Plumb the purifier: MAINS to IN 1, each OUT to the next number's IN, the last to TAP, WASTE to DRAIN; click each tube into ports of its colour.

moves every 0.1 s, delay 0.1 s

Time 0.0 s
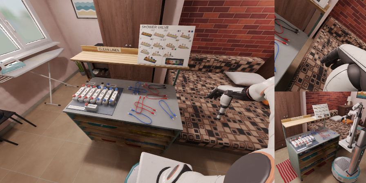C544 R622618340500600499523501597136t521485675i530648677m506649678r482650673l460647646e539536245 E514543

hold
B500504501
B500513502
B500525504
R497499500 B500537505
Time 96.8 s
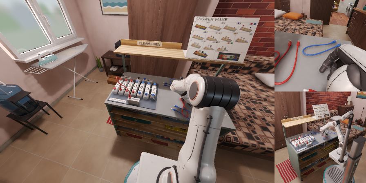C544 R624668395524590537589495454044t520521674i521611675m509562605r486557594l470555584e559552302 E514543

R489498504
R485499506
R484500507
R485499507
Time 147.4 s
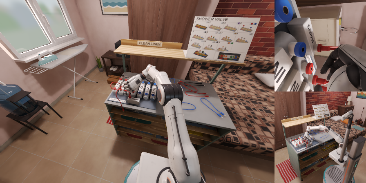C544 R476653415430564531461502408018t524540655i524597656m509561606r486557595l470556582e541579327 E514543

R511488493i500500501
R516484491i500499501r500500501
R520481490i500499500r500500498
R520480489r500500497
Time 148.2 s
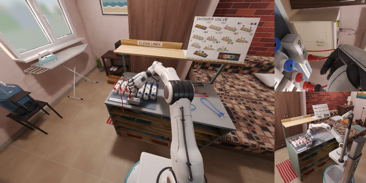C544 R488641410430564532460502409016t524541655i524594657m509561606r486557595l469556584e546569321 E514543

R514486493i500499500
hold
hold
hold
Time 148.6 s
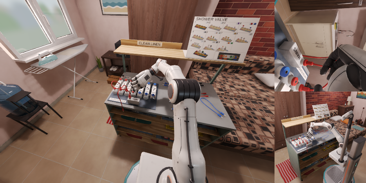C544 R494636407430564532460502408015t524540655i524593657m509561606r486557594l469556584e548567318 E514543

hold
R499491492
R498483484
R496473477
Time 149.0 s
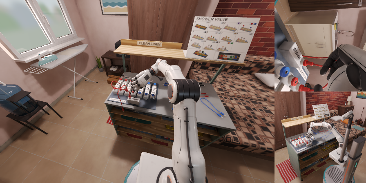C544 R493635406430564531460501408015t524540655i524593657m509561606r486557594l469556584e548565317 E514543

R495469473
R494466471
R494468471
R494472475
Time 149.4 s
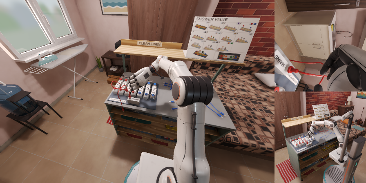C544 R491621395430564532460502409015t524540655i524593657m509561606r486557594l469556584e547552303 E514543

R495477480
R498487488
R500495495
hold
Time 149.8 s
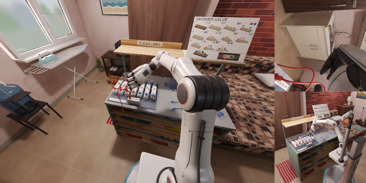C544 R489614388430564532460502408015t524540655i524593657m509561606r486557594l469556584e546549298 E514543

hold
hold
B501503500
B502510500
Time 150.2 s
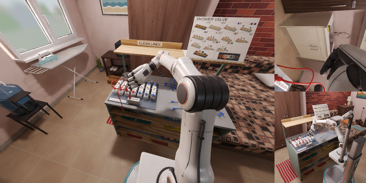C544 R489614388430564531460502408015t524540655i524593657m509561606r486557594l469556584e546549298 E514543

B503517500
B503524500
B505531500
B506537500
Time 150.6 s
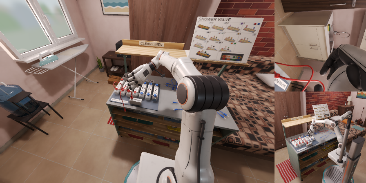C544 R489614388430564531460501408015t524540655i524593657m509561606r486557594l469556584e546549298 E514543

B507543500
B508548500
B509554500
B509558501
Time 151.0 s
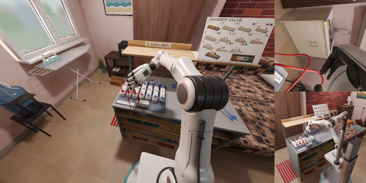C544 R489614388430564531460501408015t524540655i524593657m509561606r486557594l469556584e543549299 E514543

B510561501
B510565500
B511568500
B511570500
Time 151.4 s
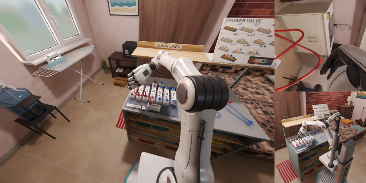C544 R489614388430564531460501408015t524540655i524593657m509561606r486557594l469556584e543549299 E514543

B512571501
B512572501
B511572500
B511570500
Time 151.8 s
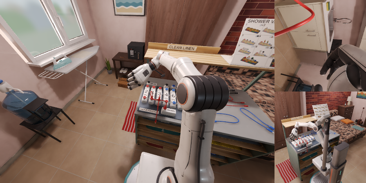C544 R489614388430564531460501408015t524540655i524593657m509561606r486557594l469556584e546549298 E514543

B511570500
B511567501
B510564500
B510562500
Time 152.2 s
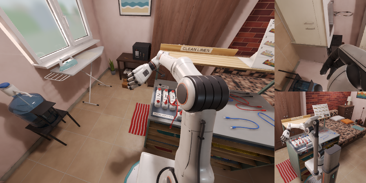C544 R489614388430564531460501408015t524540655i524593657m509561606r486557594l469556584e543549299 E514543

B510558500
B509553501
B508547500
B507542500
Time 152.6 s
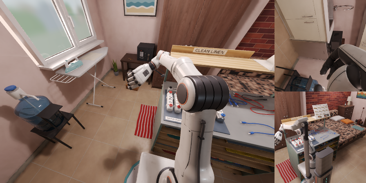C544 R489614388430564531460501408015t524540655i524593657m509561606r486557594l469556584e544549299 E514543

B506535500
B504530500
B503524500
B503516500
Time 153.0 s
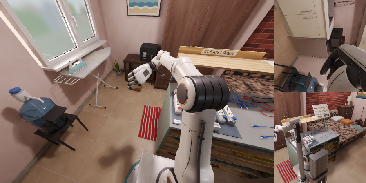C544 R489614388430564531460501408015t524540655i524593657m509561606r486557594l469556584e547549298 E514543

B502509500
hold
hold
hold
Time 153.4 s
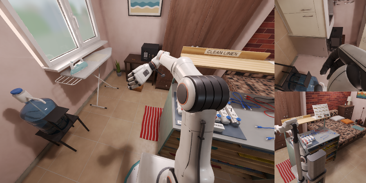C544 R489614388430564531460501408015t524540655i524593657m509561606r486557594l469556584e547549298 E514543

hold
hold
R510499492500501500500
R520499485500503500500
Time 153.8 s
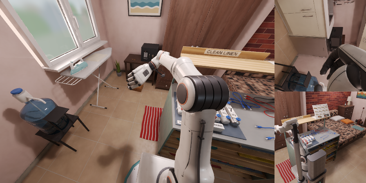C544 R489614388430564531460501408015t524540655i524593657m509561606r486557594l469556584e547548297 E514543

R530498478501505500500
R537499474501506500500
R543499470500507500500
R546499467500508500500
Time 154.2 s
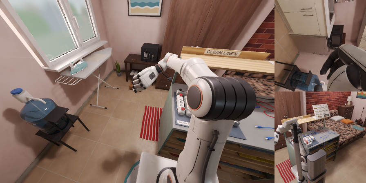C544 R503614379433563538453503412015t524540655i524593657m509561606r486557594l469556584e551542283 E514543

R546499467500509500500
R547499466499510500500
R547500467499510500500
R547500467499511499500
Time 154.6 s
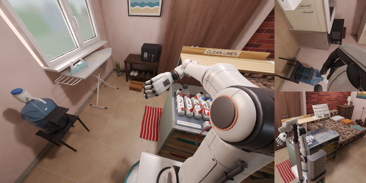C544 R523613365438562548440502420015t524540655i524593657m509561606r486557594l469556584e552537267 E514543

R547500467500512499500
R546500468500512500500
R545500468499513500500
R546500468499513500500
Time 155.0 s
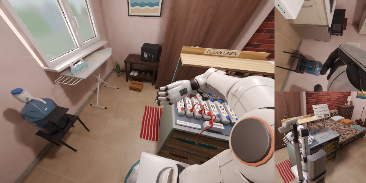C544 R541614354446561558428503431015t524540655i524593657m509561606r486557594l469556584e550536256 E514543

R546500468500513499500
R546500469500514499500
R545500469499514500500
R545502469499514500500
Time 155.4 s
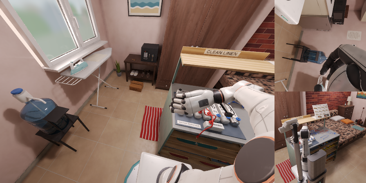C544 R564613339460560570414502449015t524540655i524593657m509561606r486557594l469556584e544536248 E514543

R546503469499514499500
R546504469499514499500
R546506469500514500500
R545509470500514500500
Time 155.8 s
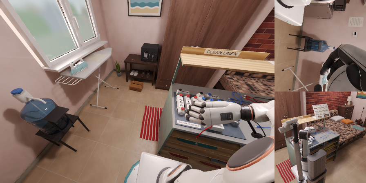C544 R581614327474559576406502466015t524540655i524593657m509561606r486557594l469556584e542536249 E514543

R545512470499513500500
R544514470499513500500
R544517471500513499500
R542521472500513499500
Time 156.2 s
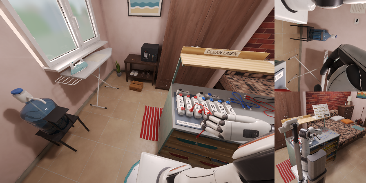C544 R601619315488558580401501485015t524540655i524593657m509561606r486557594l469556584e549536252 E514543

R540527473499513500500
R538532474499512500500
R535537476499512499500
R532541478499512499500
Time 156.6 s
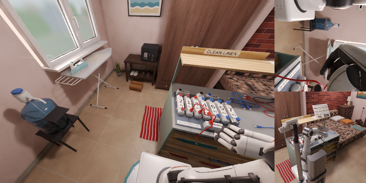C544 R619630303502557582400500502015t524540655i524593657m509561606r486557594l469556584e562537252 E514543

R530542480499511499500
R530543482500509499500
R526539487499508499500
R521533494499507499500
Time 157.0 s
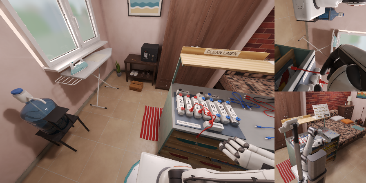C544 R633650294514556581402499517015t524540655i524593657m509561606r486557594l469556584e582543247 E514543

R514524505
R509517511499503499500
R504509510
hold
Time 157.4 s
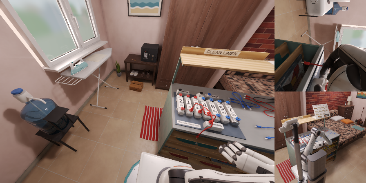C544 R639659295518557580403499522015t524540655i524593657m509561606r486557594l469556584e588546247 E514543

hold
hold
hold
hold
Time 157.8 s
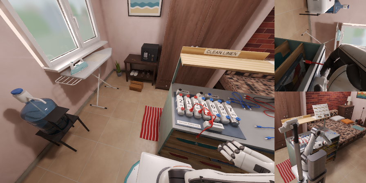C544 R639660296519557580403500523015t524540655i524593657m509561606r486557594l469556584e588546247 E514543

R499500501
hold
R499500501
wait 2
R491504503i500499499
R482510507501500498500t500503499i501496498m500500498r500500499l501500499
R472515511503501496500t500502500i500497500m500501500l501499500
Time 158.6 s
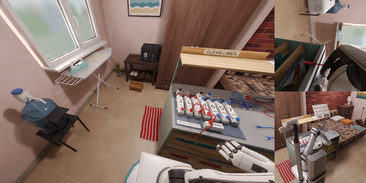C544 R636663298520556580403501523014t524541654i524592656m509561605r486557594l469556584e587545248 E514543

R466518512504502496500t500501500i500498500m500501500
R460522514505503495500t501505499i501496499m500500497r500501497l500500498
R458524516506503494500t500499500i500499500m499500500r500500501l500500501
R462522516505502494500t500503499i500496499m500500499r500500499l500500499
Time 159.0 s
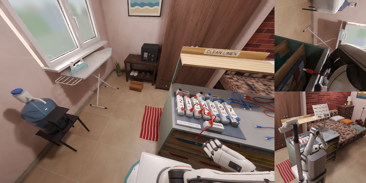C544 R622670303526550583404506527009t525544654i525589656m509562603r486557592l470556583e584544248 E514543

R471519515503501496500t499499501i499501501m500500502r500500502l501500502
R484515516502501498500
R497511517501500499500t500499501
R503508515
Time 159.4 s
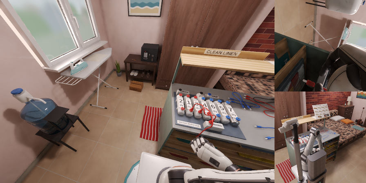C544 R613678311531543585405510530010t524544655i525589657m509562605r486557594l470556585e588545251 E514543

R504506512500500500500
R502503506
R500501502
hold
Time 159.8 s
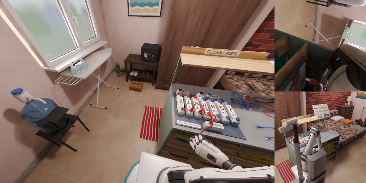C544 R614680315531543585405510530010t524544655i525589657m509562605r486557594l470556585e590547252 E514543

hold
R501499501500496501500
R502500501501493501500
R503501501501491501500
R502501501501491501500
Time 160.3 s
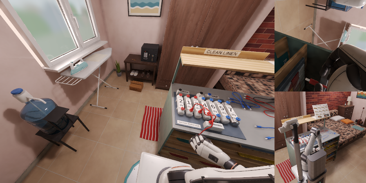C544 R614680315525543587403509523010t524544655i525589657m509562605r486557594l470556585e592548253 E514543

R502500502500491501500
R502500502500491501500
R502500501500492501500
R502501502501492502500
